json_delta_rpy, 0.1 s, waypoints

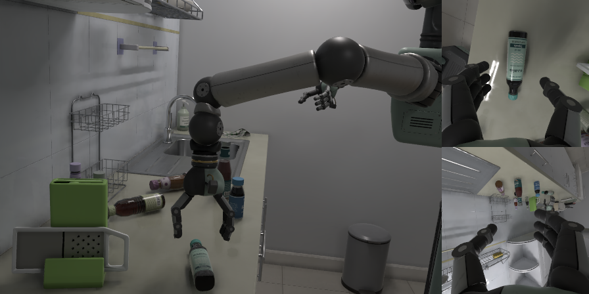R 447 -260 321, 41 79 -45, -88 48 3, 66, tips 0 -42 145, 23 41 146, 0 41 147, -23 42 146. L 474 634 99, -8 13 -99, 83 56 0, 89, tips 0 54 145, 23 -53 147, 0 -53 147, -23 -53 147. Base. Camera 97 1441 502, 38 -90 -22, -91 -41 6

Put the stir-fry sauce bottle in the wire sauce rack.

{"right": {"position": {"x": -0.6, "y": 0.1, "z": -1.0}, "rotation": {"roll": 0.2, "pitch": -0.6, "yaw": -0.3}, "grip": 0.53, "thumb": {"thumb_x": 0.0, "thumb_y": -0.7, "thumb_z": 0.0}, "index": {"index_x": 0.0, "index_y": 0.3, "index_z": 0.0}, "ring": {"ring_x": 0.0, "ring_y": 0.0, "ring_z": 0.1}}, "left": {"position": {"x": 0.9, "y": 0.0, "z": -30.1}, "grip": 0.56, "thumb": {"thumb_x": 0.0, "thumb_y": -11.4, "thumb_z": 0.0}, "index": {"index_x": 0.0, "index_y": 10.3, "index_z": 0.0}, "middle": {"middle_x": 0.0, "middle_y": 10.3, "middle_z": 0.0}, "ring": {"ring_x": 0.0, "ring_y": 10.3, "ring_z": 0.0}}}
